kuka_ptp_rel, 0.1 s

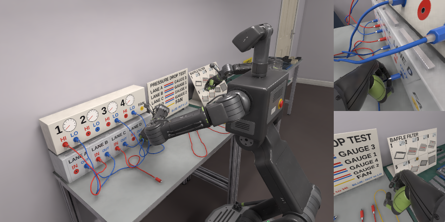R joints 85 79 -87 125 50 -62 114, 491 -304 189, 35 47 -81, 72 -69 -9, 4, tips 17 33 107, 18 61 108, 6 43 74, -10 40 66, -22 39 59. L joints 65 36 -80 92 37 -92 159, 572 220 32, 47 -22 -85, 1 -97 26, 0, tips 17 -38 106, 19 -54 108, 7 -45 63, -10 -43 56, -22 -42 51. Torso joints 424. Base. Camera -333 972 738, 62 -66 -42, -74 -66 -6

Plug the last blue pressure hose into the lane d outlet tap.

R: PTP_REL {A1 -0.01, A2 -0.07, A3 -0.01, A4 -0.08, A5 0.01, A6 0.01, A7 -0.02}
R: GRIP(4.4)
L: PTP_REL {A1 0.14, A2 -0.43, A3 0.09, A4 -0.82, A5 0.05, A6 0.18, A7 -0.37}
